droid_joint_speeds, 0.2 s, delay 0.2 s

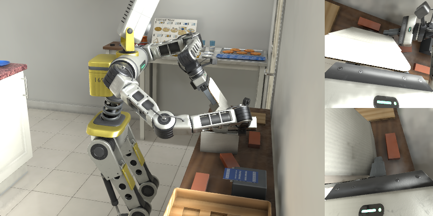R joints 58 35 -43 63 -77 82 -77, 565 -164 96, 6 79 -61, 100 -1 9, 0. L joints 108 -9 -92 87 -107 90 96, 442 -132 217, 58 0 -81, 0 -100 0, 71. Torso joints 415. Base. Camera 448 -1672 732, -14 93 -35, 99 15 2

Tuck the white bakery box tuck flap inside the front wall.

[0.01, -0.01, 0.00, -0.03, 0.00, 0.01, -0.01, 1.00, 0.04, -0.03, -0.21, 0.14, -0.41, -0.09, 0.25, 0.36, -0.001, 0.000, 0.000, 0.00]
